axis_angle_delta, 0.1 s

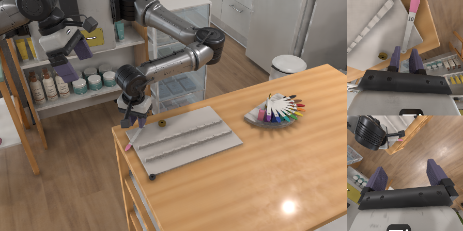R 526 -26 335, 13 31 -94, 88 -47 -3, 94. L 465 127 57, -9 8 -99, -65 -76 0, 24. Base. Camera 1290 -50 768, -72 27 -64, 35 94 0

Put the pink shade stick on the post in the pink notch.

left position: -0.4 0.4 -2.6; rotation: -0.76 -0.52 -0.40 0.1
base: 0.0 0.0 0.0
